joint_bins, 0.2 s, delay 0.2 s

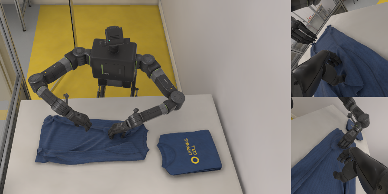R joints 96 41 -72 88 113 -80 -48, 516 -126 909, 0 0 -100, -9 100 0, 40, tips 15 19 124, 21 75 126, 4 75 125, -12 75 122, -28 77 109. L joints 90 41 -80 96 106 -65 -50, 500 85 819, 8 -1 -100, 14 99 0, 40, tips 15 -19 124, 21 -74 125, 4 -75 125, -12 -75 122, -28 -77 109. Torso joints 173. Base. Camera 1575 211 2465, -65 1 -76, -7 99 8

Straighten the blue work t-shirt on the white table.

128 128 128 128 128 128 128 108 128 128 128 128 128 128 128 128 128 128 128 128 128 128 128 128 128 128 129 128 128 128 97 128 126 128 128 130 128 128 130 128 128 130 128 128 130 128 128 128 128 128
